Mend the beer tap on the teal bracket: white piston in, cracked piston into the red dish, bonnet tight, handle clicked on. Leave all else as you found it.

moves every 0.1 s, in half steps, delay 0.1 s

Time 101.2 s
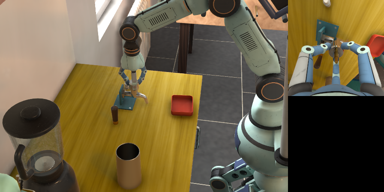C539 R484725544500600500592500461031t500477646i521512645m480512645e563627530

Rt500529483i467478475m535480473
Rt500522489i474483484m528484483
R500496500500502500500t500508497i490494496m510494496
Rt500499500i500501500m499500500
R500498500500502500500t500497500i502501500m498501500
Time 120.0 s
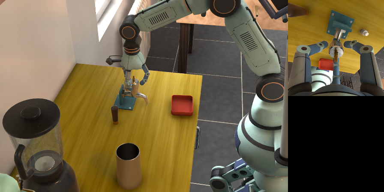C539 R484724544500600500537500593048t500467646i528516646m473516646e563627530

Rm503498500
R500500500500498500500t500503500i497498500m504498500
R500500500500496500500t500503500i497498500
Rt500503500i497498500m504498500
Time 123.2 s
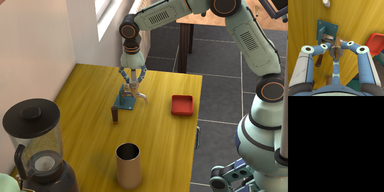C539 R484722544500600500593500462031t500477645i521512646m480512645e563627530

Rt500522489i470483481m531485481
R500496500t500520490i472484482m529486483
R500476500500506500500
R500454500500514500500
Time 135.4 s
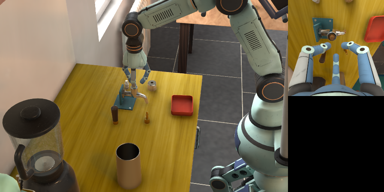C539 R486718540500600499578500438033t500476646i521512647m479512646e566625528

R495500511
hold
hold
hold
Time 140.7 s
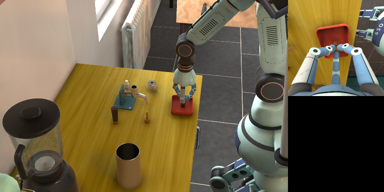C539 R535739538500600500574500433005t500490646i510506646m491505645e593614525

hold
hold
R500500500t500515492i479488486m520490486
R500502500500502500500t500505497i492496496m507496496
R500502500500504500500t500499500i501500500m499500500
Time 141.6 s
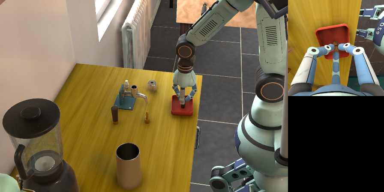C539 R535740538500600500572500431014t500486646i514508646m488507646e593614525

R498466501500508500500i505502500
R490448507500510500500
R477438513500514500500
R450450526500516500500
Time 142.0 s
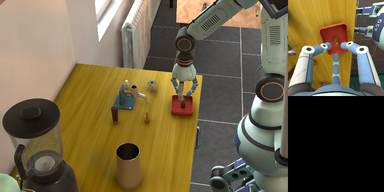C539 R533730539499600500566500425031t500477646i520511646m479512646e599613524

R426470540500516500500
R414492548501516497500
R413502549502516499500
R413506549501516502500
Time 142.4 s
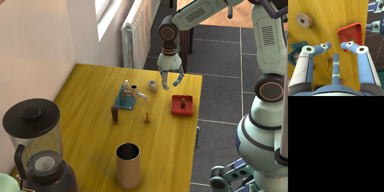C539 R518726547501600500558499418031t500477646i520511646m479512646e589615526

R414504548501514502500
R413504549501516502500
R411506550501516502500
R411506550501516502500
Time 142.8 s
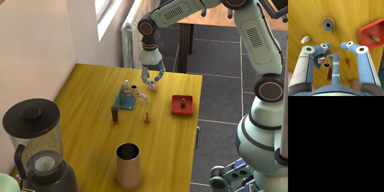C539 R499727558500600500548500412031t500477646i520511646m479512646e573622532

R413506549501516502500
R418510546501516502500
R426516540501516502500
R445528530501516502500
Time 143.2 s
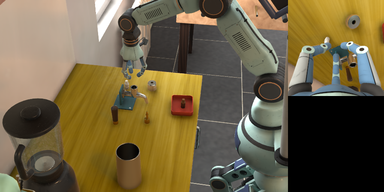C539 R479729569501600500536500407031t500477646i520511646m479512646e554636540

R466534518501514502500
R484524508
hold
R503500501498502501500
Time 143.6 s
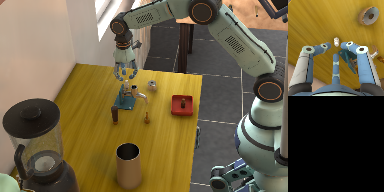C539 R474734571500600500530500405031t500477646i520511646m479512646e550641542

hold
R500500500500500500500
hold
hold
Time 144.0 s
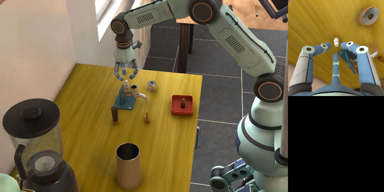C539 R474734572500600500529500404031t500477646i520511646m479512646e550640543

hold
R502516499t500504500i496498500m503498500
R502530499
R502532499t500504500i496498500
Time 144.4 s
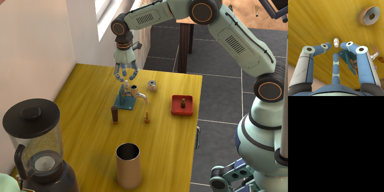C539 R474736571500600500529500404028t500479646i519510646m480511646e550641543

R500522500t500504500i496498500m503498500
R500512500t500504500i496498500m503498500
Rt500504500i496498500m503498500
Rt500504500i496498500m503498500
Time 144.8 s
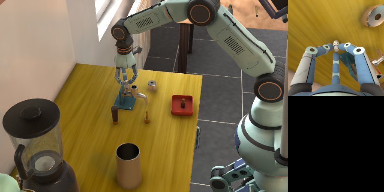C539 R474740571500600500529500404017t500484646i514508647m484509646e548642543

Rt500504500i496498500m503498500
Rt500504500i496498500m503498500
Rt500504501i496497500m504498501
Rt500499500i500500499
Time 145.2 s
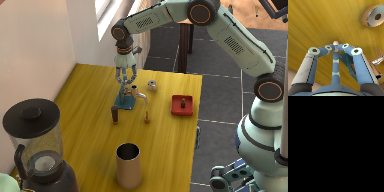C539 R474740571500600500529500404010t500488647i511507647m487507646e548642543

Rt500501500i498498499m501500500
Rt500509495i489493493m509495494
Rt500515492i482489489m516491489
R500496500500498500500i482489488
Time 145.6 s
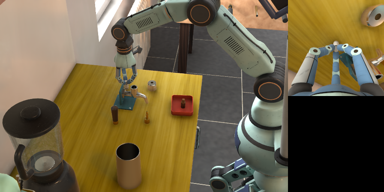C539 R474740571500600500529500404007t500489647i510506647m489506646e548642543

R499474498500488500500
R501450494500476500500i483490489
R508428480500470500500
R515418461500470500500
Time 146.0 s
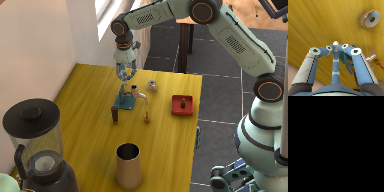C539 R475733570500600500540500408007t500489646i509506646m489506646e550640542

R524420438500470500500
R528432421500468500500
R531444417499468498500t500514492i482489488m516491489
R530456419499470498500t500516491i480487486m519490487
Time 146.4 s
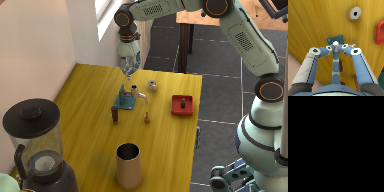C539 R481715554499600500563501422006t500490646i509506646m489506646e562629533

R524490438499470498500t500518490i478486484m521488486
R515518461499472498500t500518489i477486483m521488485
R507520481499482498500t500516491i480487486m519489488
Rt500513493i483489489m515492490
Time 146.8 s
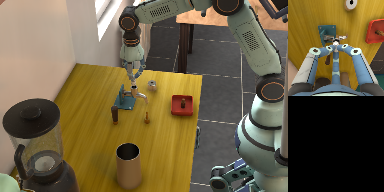C539 R484716544500600500576500435006t500490646i509506646m489506646e565626530

hold
hold
R498502501502500499500
R498506501508500497500
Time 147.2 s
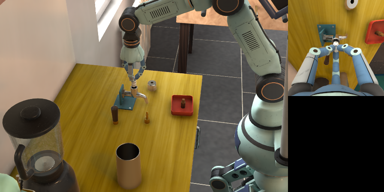C539 R484716544500600500576500436006t500490646i509506646m489506645e565626530

R498508501508500497500
R500510500503500498500
R501510502
R500510500
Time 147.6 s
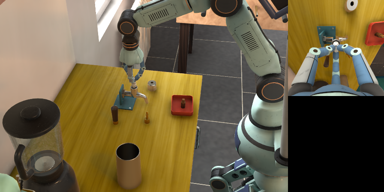C539 R484718545502600504577501436006t500490646i509506646m489506645e564627529

R500510500
R500510500
R500510500
R500512500i482489488m516491490
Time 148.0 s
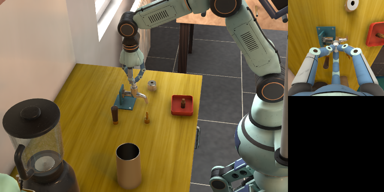C539 R484719545502600504577501436006t500490646i509506646m489506645e563627529

R500514500t500516491i480487486m518489488
R500514500t500517490i478486484m520488486
R500512500t500518489i477486483m522488485
R500514500
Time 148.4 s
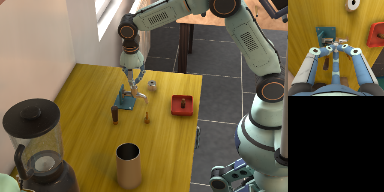C539 R484722545502600504577501436006t500490646i509506646m489506645e562627529

R500514500
R500514500
R500514500
R500512500
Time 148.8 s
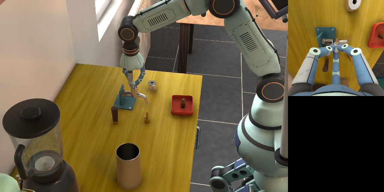C539 R484724545502600504577501436006t500490646i509506646m489506645e562628529

R500512500
R500514500
R500514500
R500518500
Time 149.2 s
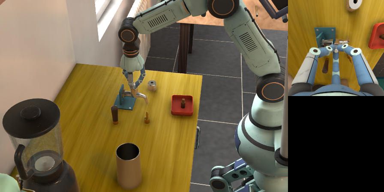C539 R484725545502600504577501436006t500490646i509506646m489506645e561628530

R498520501
hold
R498502501
hold
hold
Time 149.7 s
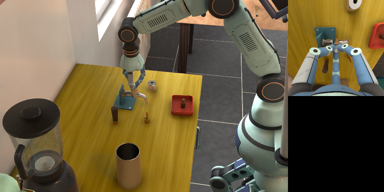C539 R484725545502600504577501436006t500490646i509506646m489506645e561628530

R500502500
hold
hold
Rt500509496i487492493m512493494
R500502500500498500500t500499500i499500500m501500500
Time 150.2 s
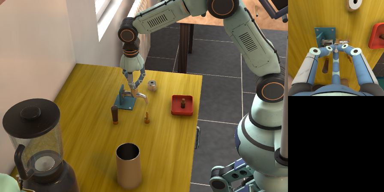C539 R484725545502600504577501436006t500490646i509506646m489506645e561628530

Rt500498500i502501500m498501500
R500504500500498500500t500496500i503502500m497502500
R500504500500496500500t500489500i510505500m491505500
R500498500t500479500i518510499m482511500
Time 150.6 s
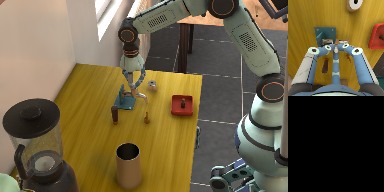C539 R484725545502600504578501437012t500486646i511507646m487507645e561628530

R500486500500498500500t500484500i520511499m480512500
R499470498498496501500t500492500i510505500m489507501
R505454489498492501500i502501501m499501501
R512448475497490499500m504498501
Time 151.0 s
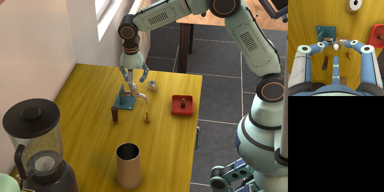C539 R484721544502600504579501439051t500469646i529517646m469518646e563627529

R523472451498488501500i498499500
R532504430498488501500
R536524421497488499500
R536534421497488499500
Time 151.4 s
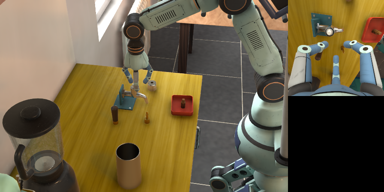C539 R491718530501600502585501447046t500469646i527516646m473516647e570622525

R533542427497490499500
R529542439497490502500
R521544457497488502500
R512542475497490499500
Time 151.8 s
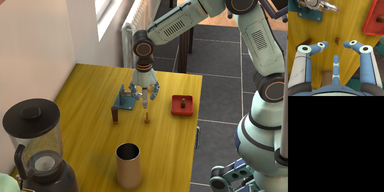C539 R496726518500600501589501454046t500469646i527516646m473515647e572621522

R505528489497494499500
hold
hold
hold
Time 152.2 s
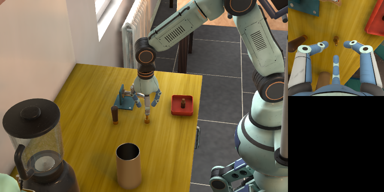C539 R498731516500600500590500457046t500469646i527516646m473515647e571622522

hold
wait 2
R500526500t500504500i496498500m504497500
R500552500
R498562501t500504500i496498500m504497500
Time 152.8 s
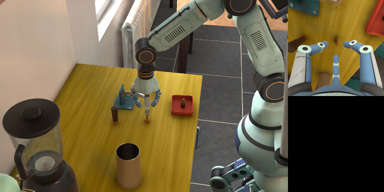C539 R498733516500600500590500457044t500470646i526515646m474515647e570623522

R500558500t500504500i496498500m504498500
R500546500t500504500i496498500m505498500
R500532500t500504500i496498500m505498500
R500518500t500504500i496498500m505497500
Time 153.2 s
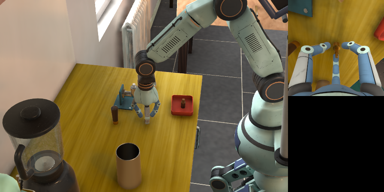C539 R497745516500600500590500457031t500476646i521512646m480511647e563627521

Rt500504500i496497500m504497500
Rt500504500i496497500m504497500
Rt500504500i496497500m505497500
Rt500504500i496498500m505497500
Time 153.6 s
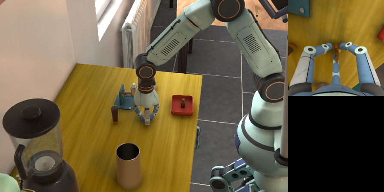C539 R497747516500600500590500457021t500481646i516509646m485508647e562627521

Rt500504500i500501500m501500499
Rt500502499i496498498m504498498
Rt500507496i489494494m512494493
Rt500512494i482489490m519489489
